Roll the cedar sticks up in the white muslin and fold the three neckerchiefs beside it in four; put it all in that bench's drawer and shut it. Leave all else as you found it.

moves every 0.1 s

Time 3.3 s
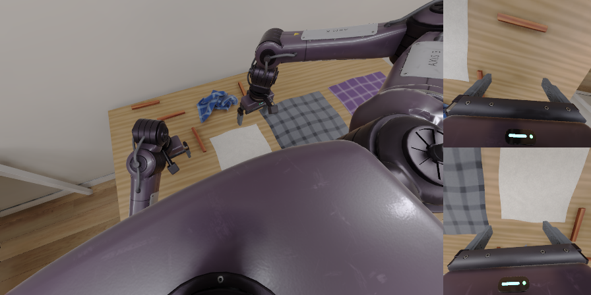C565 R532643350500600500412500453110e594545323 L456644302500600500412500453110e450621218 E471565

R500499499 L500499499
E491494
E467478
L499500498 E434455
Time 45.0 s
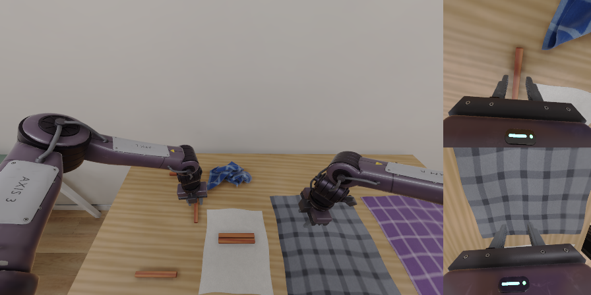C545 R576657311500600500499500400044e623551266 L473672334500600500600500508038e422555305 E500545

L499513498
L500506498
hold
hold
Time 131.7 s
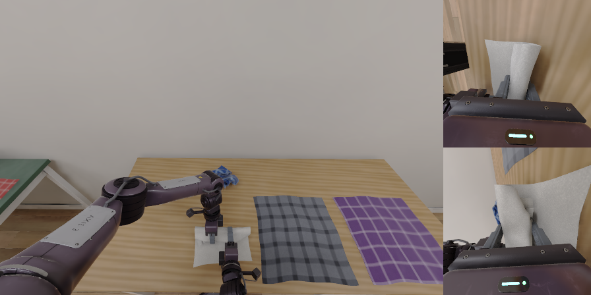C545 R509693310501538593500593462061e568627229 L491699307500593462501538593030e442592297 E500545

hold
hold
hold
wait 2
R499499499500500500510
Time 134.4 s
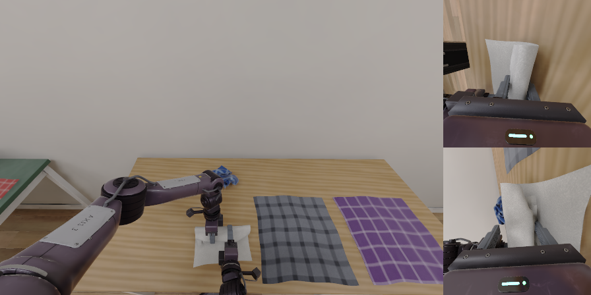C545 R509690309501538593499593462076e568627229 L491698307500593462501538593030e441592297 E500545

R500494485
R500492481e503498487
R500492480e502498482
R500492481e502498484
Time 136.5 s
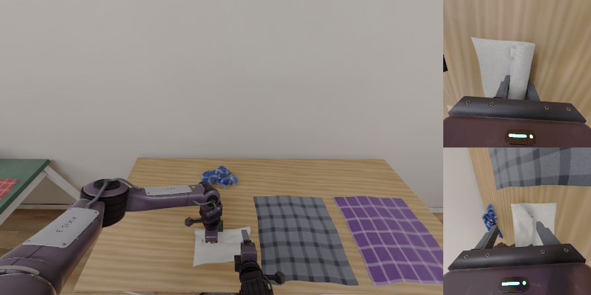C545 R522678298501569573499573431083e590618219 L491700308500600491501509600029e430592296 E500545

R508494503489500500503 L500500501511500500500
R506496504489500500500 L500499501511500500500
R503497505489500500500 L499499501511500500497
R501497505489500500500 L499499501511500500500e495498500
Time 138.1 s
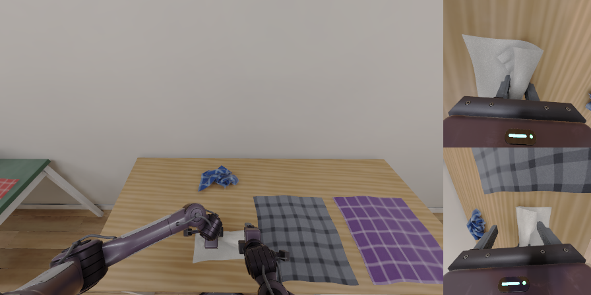C545 R525676301500586552499552414086e592618223 L491700310500599517500483599028e419616267 E500545

Le504514473
Le505513473
Le506511474
Le506509476
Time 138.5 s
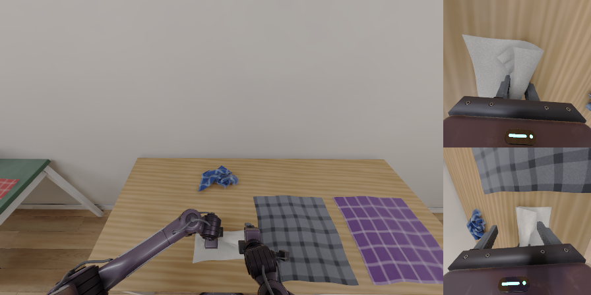C545 R525676301500586552499552414086e592618223 L491700310500599517500483599028e422622255 E500545

Le506508477
Le507507479
Le507505480
Le507504482
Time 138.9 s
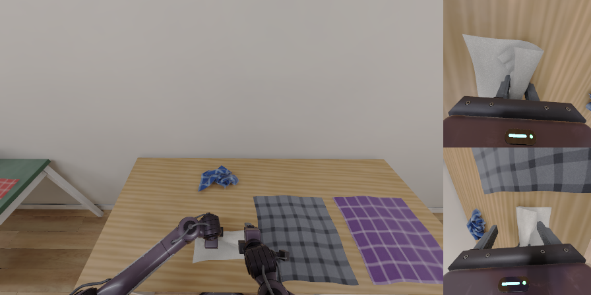C545 R525676301500586552499552414086e592618223 L491700310500599517500483599028e425625245 E500545

Le508504484
Le509504485
Le509503486
Le510502487
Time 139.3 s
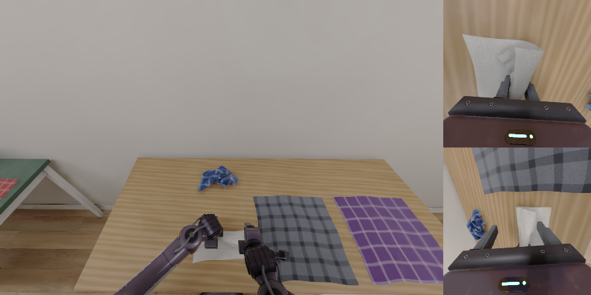C545 R525676302500586552499552414086e592618223 L491700310500599517500483599028e429627238 E500545

R500499499499500500503 L500500500502501500500e508502489
R500499501496500500500 L500499501505501500500
R499498504492500500500 L500498501509500500500
R499498505489500500500 L499498502511500500500
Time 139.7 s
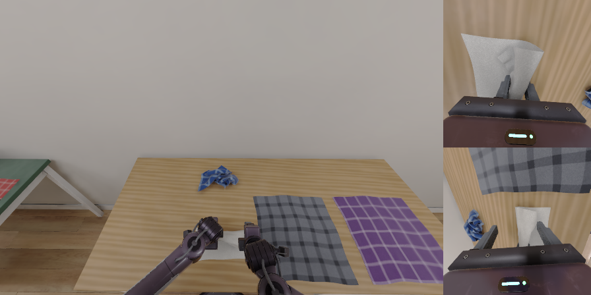C545 R525676303500589546499546411087e590618223 L491699311500597524501476597028e427626236 E500545

R500499505489500500500 L499499501511500500500
R500500504489500500500 L500498501511500500500
R500500504489500500500 L500498501511500500500
R499500504489500500500 L500498501511500500500
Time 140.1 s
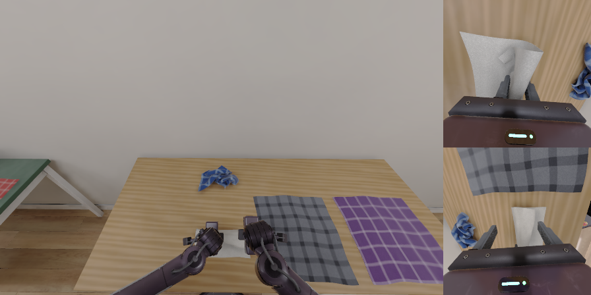C545 R526676305500595530499530405089e581622220 L491699312500592540501460592029e419624242 E500545

R499500504489500500500 L500499501511500500500
R499500504489500500500 L500498501511500500500
R499500505490500500500 L500498501511500500500
R498502505490500500500 L500498501511500500500
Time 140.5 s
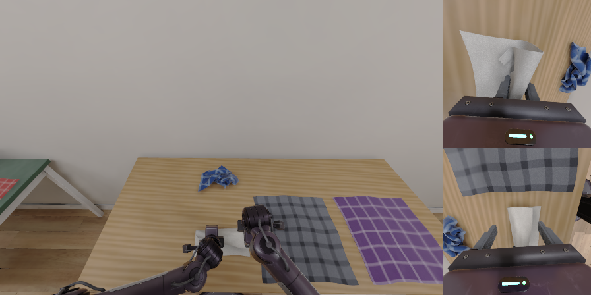C545 R525676307500599515499515401089e570626223 L491698312500585553501447585029e417622247 E500545

R498502504490500500500 L500498501512500500500e504500504
R498501504490500500500 L500498501512500500500
R497501504490500500500 L500497500511500500500
R497502504490500500500 L501497501511500500500
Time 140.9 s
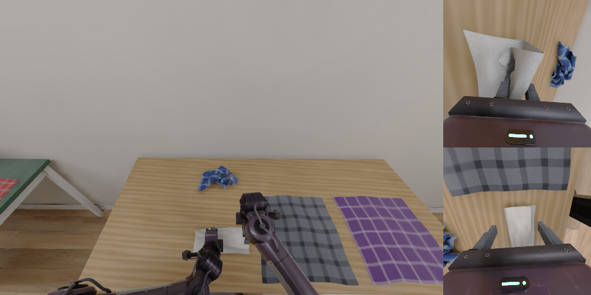C545 R524677309499600497499497400089e562628230 L491698313500573568501432573029e419622249 E500545

R497503504489500500500 L501497501511500500500
R496503504489500500500 L500497501511500500500
R495504503490500500500 L500498501511500500500
R495505502490500500500 L500498500511500500500
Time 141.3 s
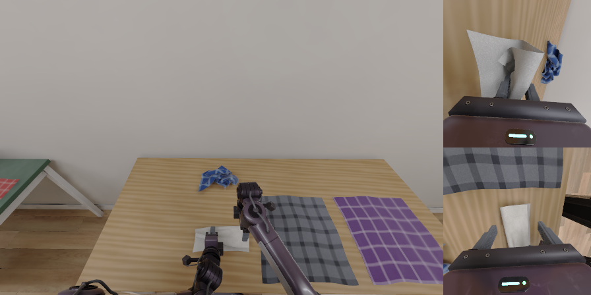C545 R523679311499598483499483402089e555628238 L491697314501562578501422562029e423624248 E500545

R495505501489500500500 L501498499511500500500
R494505501489500500500 L500498500512500500500
R495505502490500500500 L500498500511500500500
R496504501492500500500 L500498500509500500500
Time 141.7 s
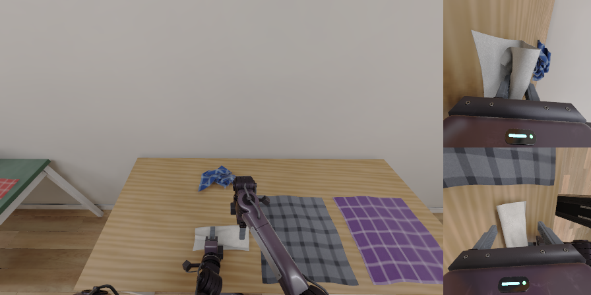C545 R520682313499593464499464407089e549626247 L491696314501546589501411546029e428625246 E500545

R496503500494500500500 L501499499506500500500
hold
L500499499501500500500
hold
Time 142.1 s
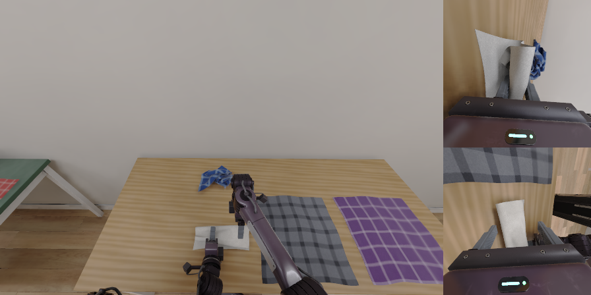C545 R519683313499591459499459409089e547625250 L491696314501541591501409541029e431626245 E500545

hold
hold
R498500499502500500500
R496501498504500500505
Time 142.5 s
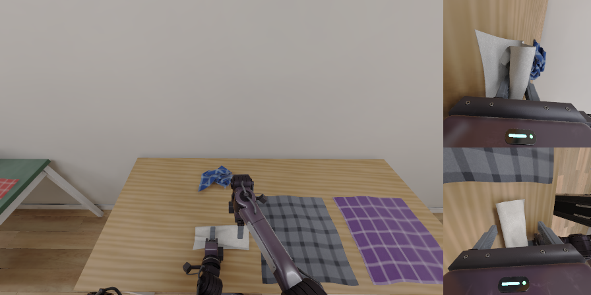C545 R518683313499592461499461408089e547626249 L491696314501541591501409541029e431626245 E500545

R493503496507500500500
R491503495510500500509
R490504495511500500500
R490504496510500500513
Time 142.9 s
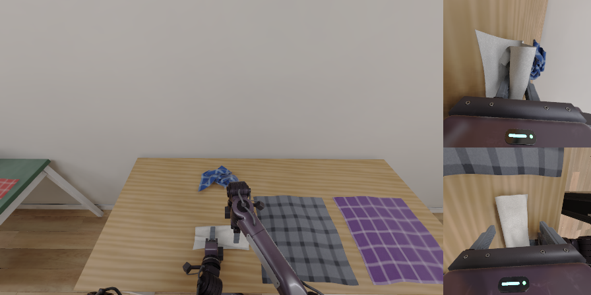C545 R514685311500597475499475403102e549627243 L491696314501541591501409541029e431626246 E500545

R491505496510500500500
R491506496509501500500
R492508497508500500500
R494510498508500500500
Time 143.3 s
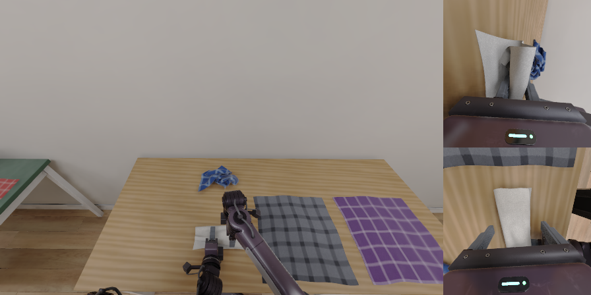C545 R510688310500599488499488401102e551628238 L491696315501541591501409541029e431626246 E500545

R495513498507500500500
R496515498505500500500
R498515498503500500500
R499514498
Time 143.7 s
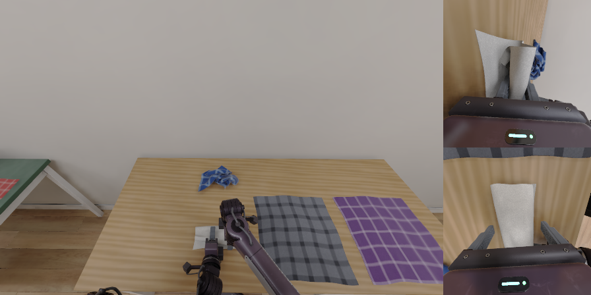C545 R509694310500600494499494400102e551628235 L491696315501541591501409541029e431626246 E500545

R500513499
R500513499
R500512499
R501510498
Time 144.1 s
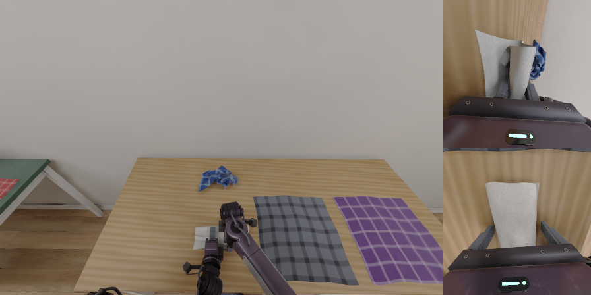C545 R509701310500600494499494400102e549628235 L491696315501541591501409541029e431626246 E500545

hold
R500501499
hold
hold
R500499499500500500497
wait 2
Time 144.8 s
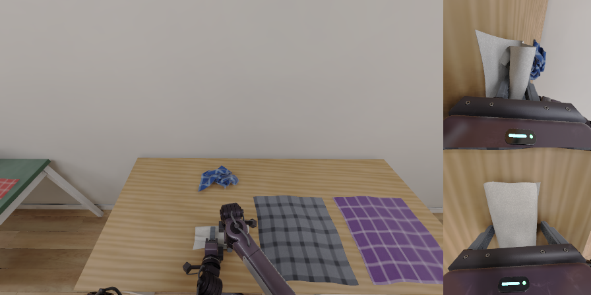C545 R509702310500600494499494400102e549628235 L491696315501541591501409541029e431626246 E500545

hold
R501499499501500500497
hold
R500500499500500500500
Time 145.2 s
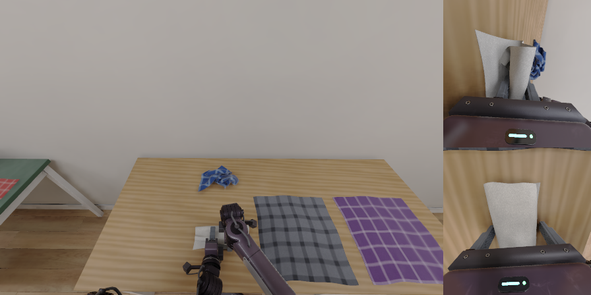C545 R509701310500600495499495400095e549628234 L491696315501541591501409541029e431626246 E500545

R500500499500500500497
hold
R500500499500500500497
hold
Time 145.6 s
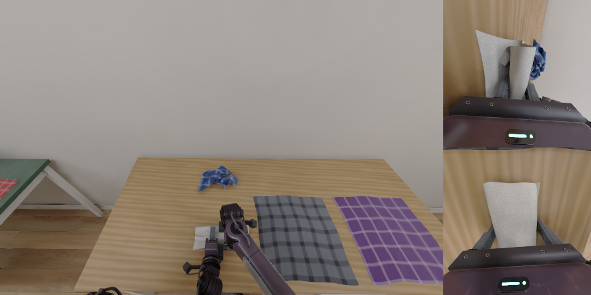C545 R509702309500600495499495400089e549628235 L491696315501541591501409541029e431626246 E500545

hold
R500499499500500500497
hold
R501499499500500500497
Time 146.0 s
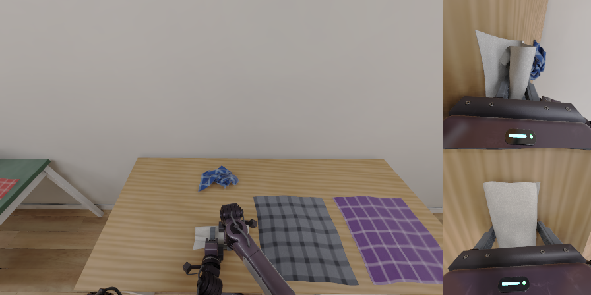C545 R509702309500600495499495400086e549628235 L491696315501541591501409541029e431626246 E500545

hold
R500500498
R500500498500500500497
hold
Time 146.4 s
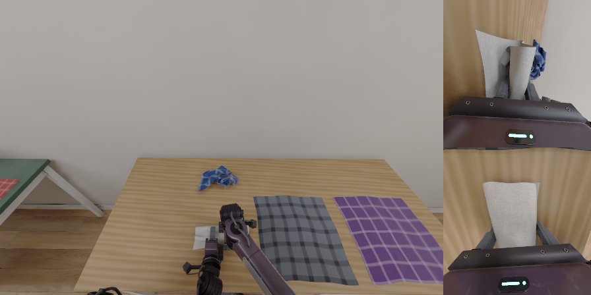C545 R509702309500600495499495400080e549628235 L491696315501541591501409541029e431626246 E500545

R500500499500500500497
hold
R500499499500500500497
hold
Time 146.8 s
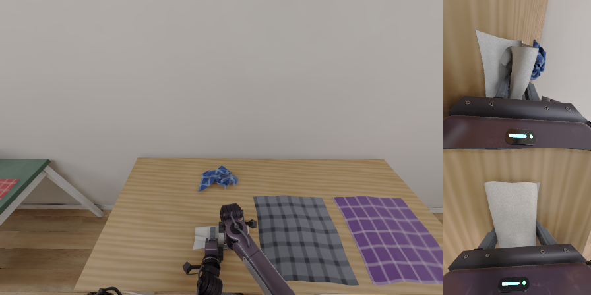C545 R509702309500600494499494400075e549628235 L491696315501541591501409541029e431626246 E500545

R501499499501500500497
hold
R500500499
R500500499500500500497
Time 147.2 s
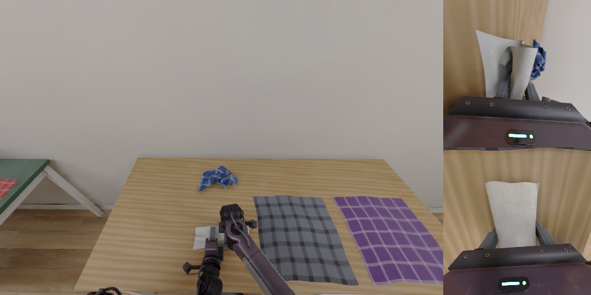C545 R509702309500600495499495400072e549628234 L491696314501541591501409541029e431626246 E500545

hold
R500500499500500500497
hold
hold
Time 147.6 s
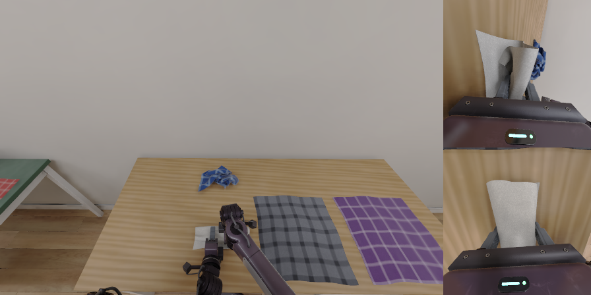C545 R509702309500600495499495400068e549628234 L491696314501541591501409541029e431626246 E500545

R500499499500500500497
hold
R500500498500500501497
hold
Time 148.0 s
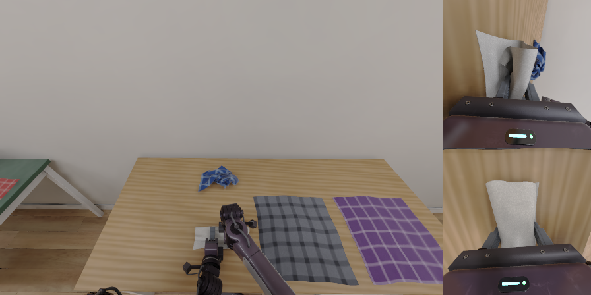C545 R509702309500600495499495400064e549628234 L491696314501541591501409541028e431626245 E500545

R501499498500500500497
R500499499
hold
hold
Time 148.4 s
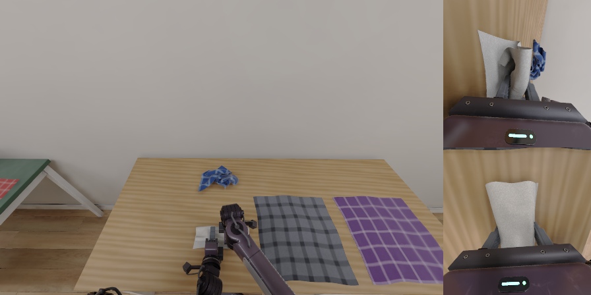C545 R509702309500600494499494400064e549628234 L491696315501541591501409541028e431626246 E500545

hold
hold
hold
hold
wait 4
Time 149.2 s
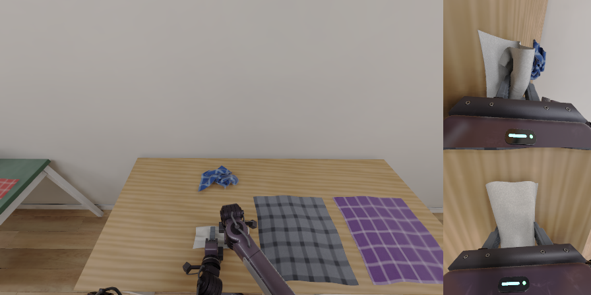C545 R509702309500600494499494400064e549628234 L491696315501540591501409540028e431626246 E500545

hold
hold
hold
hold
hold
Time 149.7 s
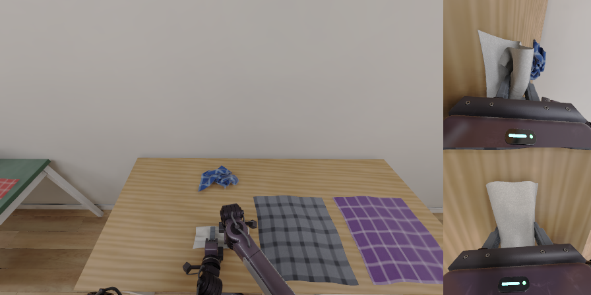C545 R509702309500600494499494400064e549628234 L491696315501540591501409540028e431626246 E500545

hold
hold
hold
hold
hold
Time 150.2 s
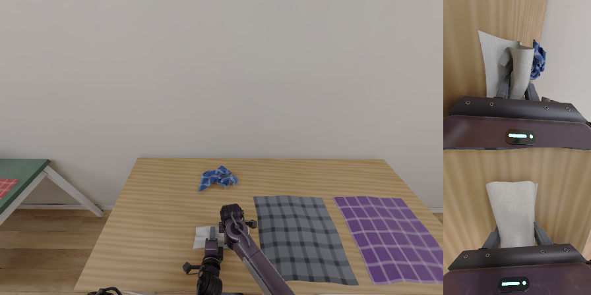C545 R509702309500600494499494400064e549628234 L491696315501540591501409540028e431626246 E500545

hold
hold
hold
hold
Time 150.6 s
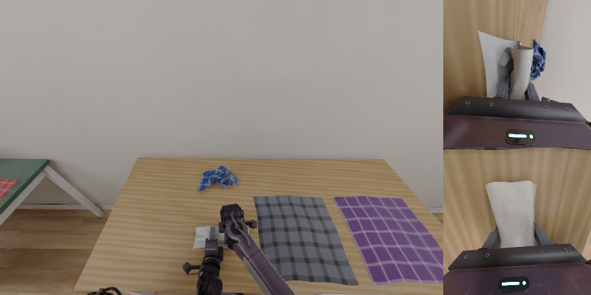C545 R509702309500600494499494400064e549628234 L491696315501540591501409540028e431626246 E500545

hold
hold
L501499499500500499510
L501499499500500499504
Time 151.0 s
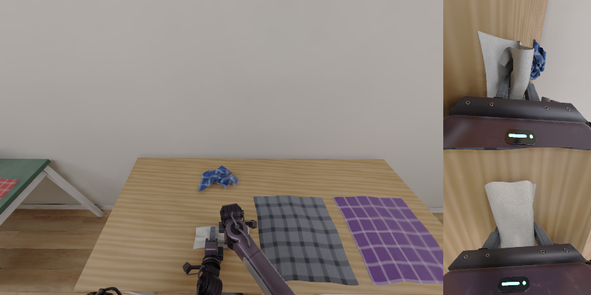C545 R509702309500600494499494400063e549628234 L491696314501540591500409540028e431626246 E500545

L501499499500500500508
R500500499500500500497
hold
R501499499501500500497 L499499500500500500507
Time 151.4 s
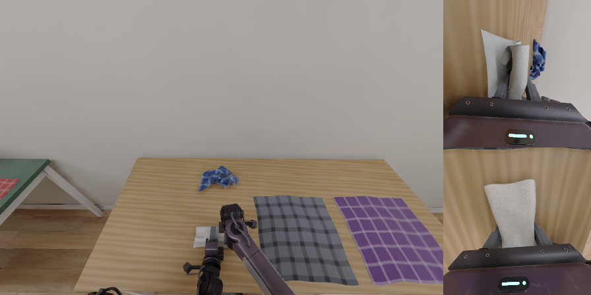C545 R509702309500600494498494400060e549628234 L491696314501541591500409541038e431626245 E500545

L499498500500500500511
R500500499500499500497 L500498500
L500499500
L500498501
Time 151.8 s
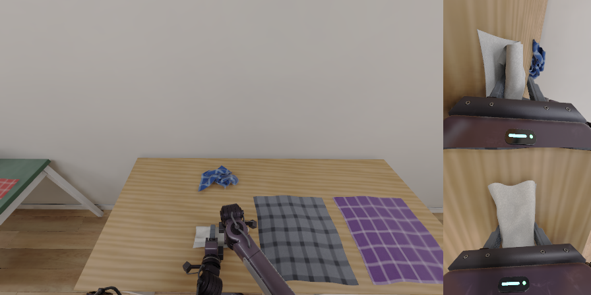C545 R509702309500600495499495400060e549628234 L491695315501541591500409541044e430626246 E500545

L500497501
hold
hold
hold
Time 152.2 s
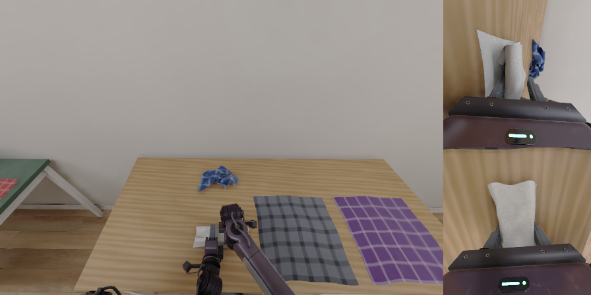C545 R509702309500600495499495400060e549628234 L491695315501541591501409541044e430626246 E500545

L500497495e500501494
R501500499500500500497 L500496490e499502489
L501495485e498502485
L501494482e498502482
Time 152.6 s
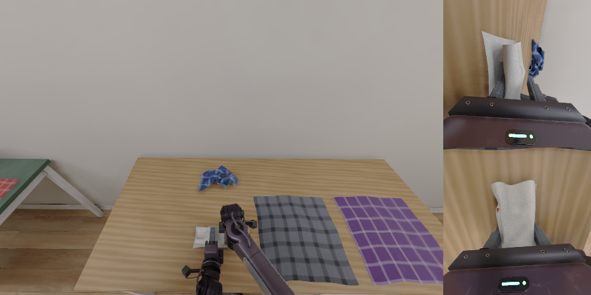C545 R509702309500600495499495400060e549628234 L491694311501541591500409541044e429626242 E500545

R500500499 L500493480e498501480
L500494479e498500480
L500494479e498500479
L500493480e499499479
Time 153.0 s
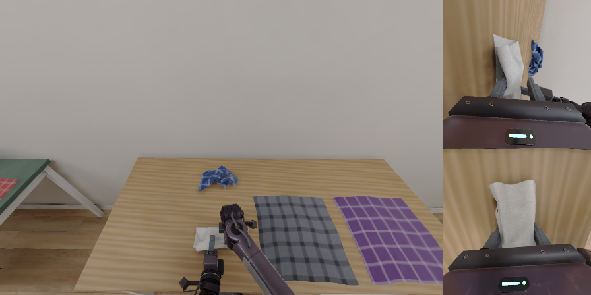C545 R509702309500600495499495400060e549628234 L491691302501541591500409541044e428626232 E500545

L500494483e499499483
L500496487e500499488
L500498493
hold
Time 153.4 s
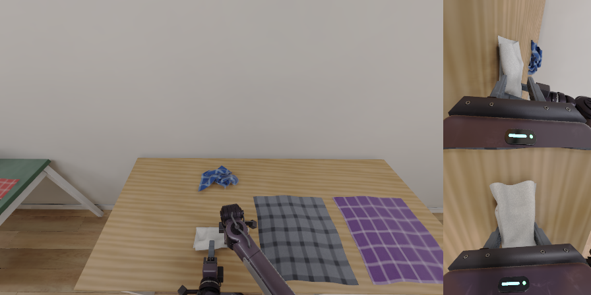C545 R509702309500600495499495400060e549628234 L491689298501541591500409541044e427626227 E500545

hold
hold
hold
hold
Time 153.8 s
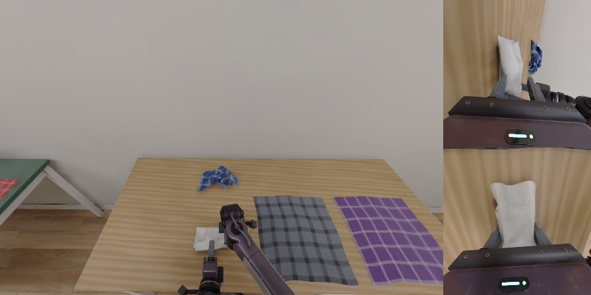C545 R509702309500600495499495400060e549628234 L491689298501541591500409541044e427626227 E500545

hold
hold
R501499499500500500497
hold
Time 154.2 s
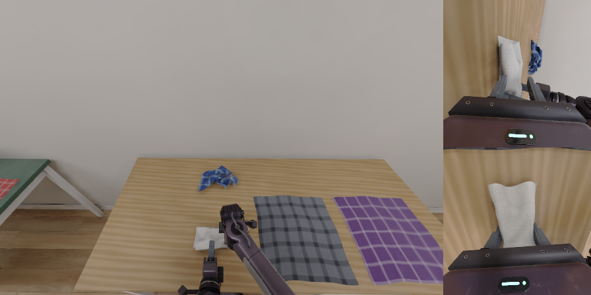C545 R509702309500600495499495400060e549628234 L491689298501541591500409541044e427626227 E500545

R500500499
hold
hold
hold
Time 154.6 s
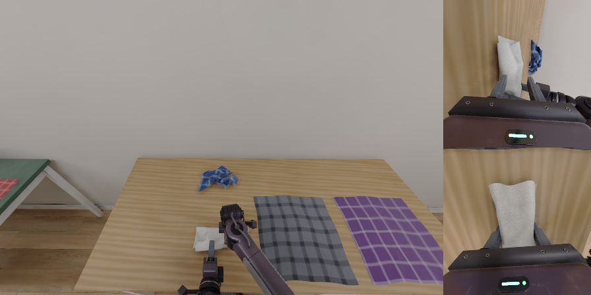C545 R509702309500600495499495400059e549628234 L491689298501541591500409541044e427626227 E500545

R500499499500500500507
R501500499500500500507
R501500500500500500507
hold
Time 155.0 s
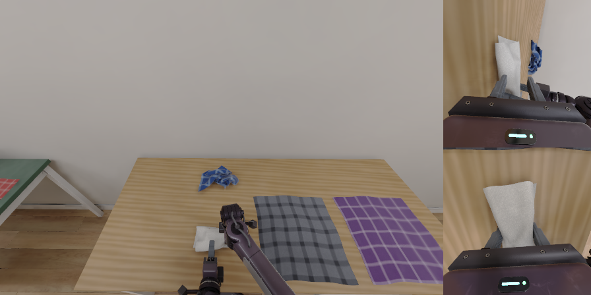C545 R509702309500600495499495400054e549628234 L491689298501541591500409541044e427626227 E500545

R500499499500500500507
R500499499500500500497
hold
hold
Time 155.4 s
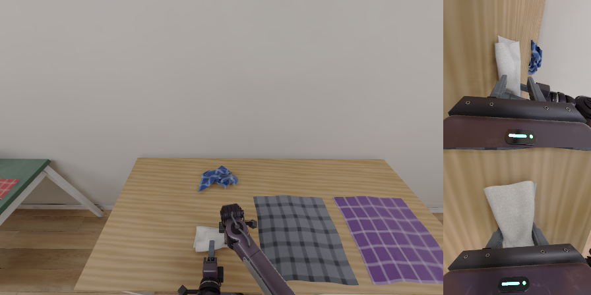C545 R509702309500600494499494400049e549628234 L491689298501541591500409541044e427626227 E500545

hold
R500499499501500500497
hold
R500500499500500500497
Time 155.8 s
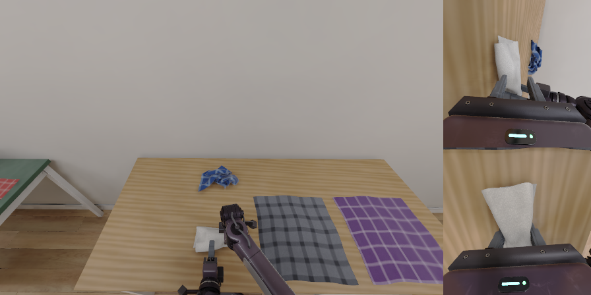C545 R509702309500600495499495400045e549628234 L491689298501541591500409541044e427626227 E500545

hold
R500500499500500500497
hold
R501499499500500500497
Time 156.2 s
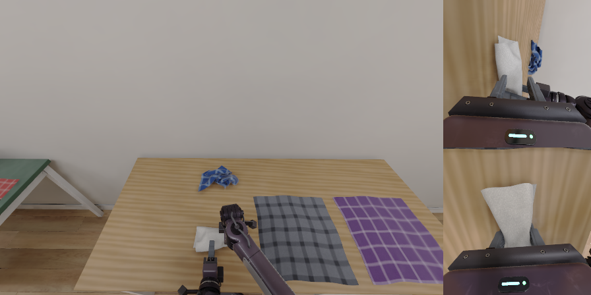C545 R509702309500600495499495400044e549628234 L491689298501541591500409541044e427626227 E500545

hold
hold
R500500499
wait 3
R500499500502500500500 L496497498498500500503
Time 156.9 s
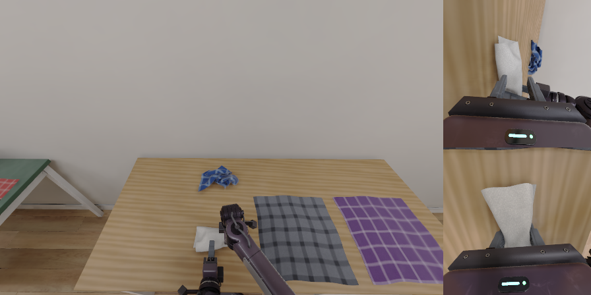C545 R509702309500600495499495400044e549628234 L491689298501541591500409541044e427626227 E500545

R500498500505500500500 L490494498495500500509e484496494
R500498499507500500500 L483491497492499500500e476492488
R500497499509500500500e507500490 L480488496490500500514e472489488
R500496500510500500500 L481487498490500500500e472489494
